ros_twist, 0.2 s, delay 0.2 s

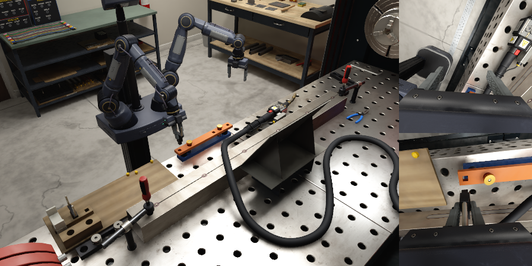R 430 -29 1021, 31 0 -95, 0 100 0, 21. L 275 529 1101, 0 0 -100, 94 35 0, 92. Base. Camera 1516 -765 1988, -63 50 -59, 64 77 -2

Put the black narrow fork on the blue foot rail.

right_twist: {linear: {x: -0.010, y: 0.236, z: 0.011}, angular: {x: -0.01, y: -0.01, z: 0.00}}
right_gripper: {position: 0.000}
left_twist: {linear: {x: 0.000, y: 0.002, z: -0.001}, angular: {x: 0.00, y: 0.00, z: 0.00}}
left_gripper: {position: 0.092}
cmd_vel: {linear: {x: 0.000, y: 0.000}, angular: {z: 0.00}}
